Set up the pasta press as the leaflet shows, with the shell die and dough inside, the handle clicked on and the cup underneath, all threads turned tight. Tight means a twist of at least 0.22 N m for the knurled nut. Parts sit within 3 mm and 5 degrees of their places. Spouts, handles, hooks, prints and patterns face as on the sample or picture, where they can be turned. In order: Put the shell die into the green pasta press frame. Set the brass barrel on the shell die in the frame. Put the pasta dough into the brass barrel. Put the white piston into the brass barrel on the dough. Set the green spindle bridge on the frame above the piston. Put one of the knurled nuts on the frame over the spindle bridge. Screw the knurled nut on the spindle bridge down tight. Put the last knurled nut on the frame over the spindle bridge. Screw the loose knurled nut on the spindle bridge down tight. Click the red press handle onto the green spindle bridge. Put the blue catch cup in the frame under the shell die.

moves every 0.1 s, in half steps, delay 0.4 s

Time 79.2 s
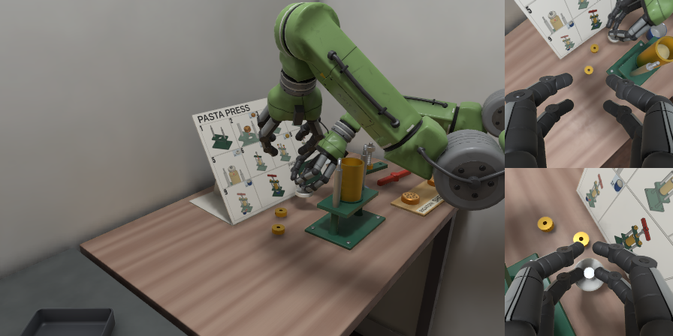C522 R528607494436574478468500595009t518488647i518512646m482514647r482486647e637556471 L513563442495586551600500509038t518527647i518473646m482473646r482527646e575555390

R500454496m500490496
R497434489500506500500
R495416481500510500500r500510496
R500408472500512500500
R508408465502514501500m500490496
R523414460502514501500r500511496
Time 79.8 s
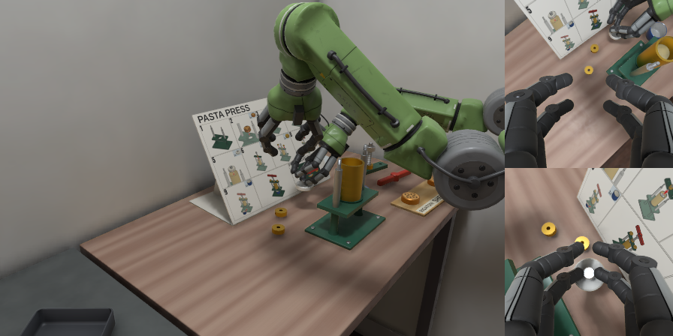C522 R528601493436574479469500595009t518488647i518512646m482514647r482486647e637555471 L513563442495586551600500509038t518527647i518473646m482473646r482527646e575555390

R539422455500512500500m500489496
R559440453500512500500
R573460452500512500500
R579484455498512499500r500512496
R577502461499510497500m500488496
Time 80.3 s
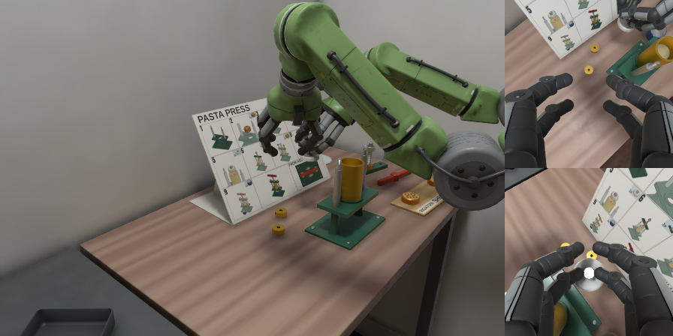C522 R530577485434574489482499598009t518488647i518512646m482514647r482486647e640552465 L513563442495586551600500509038t518527647i518473646m482473646r482527646e575555390

R556516474501506498500
R531522486500504500500m500488495
R513518494r500513495
Rm500487495
hold
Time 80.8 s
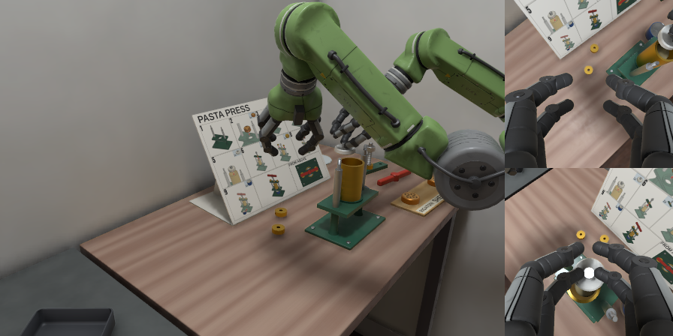C522 R549570473433574496493499600009t518488647i518512646m482514647r482486647e657554456 L514563442495586551600500509038t518527647i518473646m482473646r482527646e575555390

Rm500487495
hold
R505502498499500497500r500514494
R504506500500500496500m500487494
R503508499500498496500
